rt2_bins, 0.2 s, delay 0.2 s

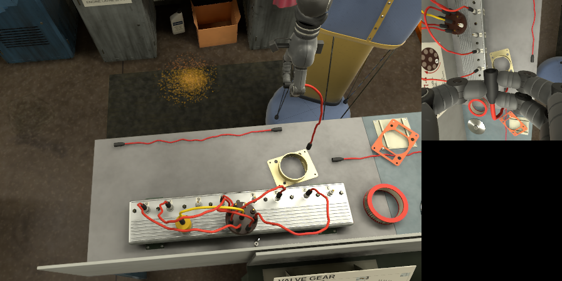R 665 -173 523, 24 5 -97, -92 -30 -25, 9, tips 0 -17 157, 15 14 159, -15 15 159. Base. Camera 1238 -183 1350, -38 -17 -91, -34 94 -3

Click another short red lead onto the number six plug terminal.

0 127 91 123 129 128 125 255 128 128 128 128 128 128 128 128 128 128 128 128
